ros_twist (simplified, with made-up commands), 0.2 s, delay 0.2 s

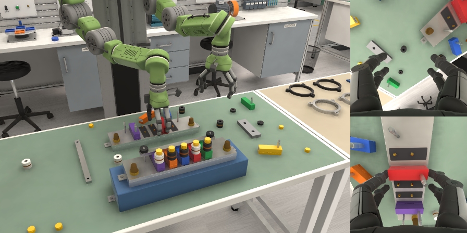R 459 103 50, 0 -1 -100, 98 19 0, 77, tips 19 -47 147, 18 46 147, -18 54 146, -18 -54 147. L 441 335 165, -1 1 -100, -57 -82 0, 93, tips 18 55 146, 18 -54 147, -18 -54 147, -18 54 147. Base. Camera 1433 -18 680, -84 16 -52, 19 98 0

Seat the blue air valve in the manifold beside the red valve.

right_twist: {linear: {x: -0.002, y: 0.001, z: -0.001}, angular: {x: 0.00, y: 0.00, z: 0.00}}
right_gripper: {position: 0.103}
right_thumb: {thumb_x: 0.000, thumb_y: 0.022, thumb_z: 0.006}
right_index: {index_x: 0.000, index_y: -0.010, index_z: 0.003}
right_middle: {middle_x: 0.000, middle_y: 0.000, middle_z: 0.000}
right_ring: {ring_x: 0.000, ring_y: 0.000, ring_z: 0.000}
left_twist: {linear: {x: 0.000, y: 0.000, z: 0.000}, angular: {x: 0.00, y: 0.00, z: 0.00}}
left_gripper: {position: 0.094}
left_thumb: {thumb_x: 0.000, thumb_y: 0.000, thumb_z: 0.000}
left_index: {index_x: 0.000, index_y: 0.000, index_z: 0.000}
left_middle: {middle_x: 0.000, middle_y: 0.000, middle_z: 0.000}
left_ring: {ring_x: 0.000, ring_y: 0.000, ring_z: 0.000}
cmd_vel: {linear: {x: 0.000, y: 0.000}, angular: {z: 0.00}}
